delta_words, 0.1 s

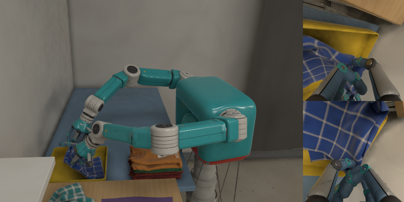R -340 677 1072, -45 83 -31, -89 -44 11, 0, tips 0 -4 120, -17 0 77, 0 10 123, 12 0 97. L -299 690 948, -60 80 6, -35 -19 -92, 1, tips 0 5 121, -17 0 79, 0 -9 123, -98 0 106. Base. Camera 786, 2 38 92, 100 -4 0

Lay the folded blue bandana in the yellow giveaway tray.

R left 14 down 16 near 3 cw 1 tipleft 2t500505497i500500503m500491495r506500490 L left 11 down 13 near 3 tipnear 1 ccw 1 close 1t500495497i500500500m500508496 B500500500
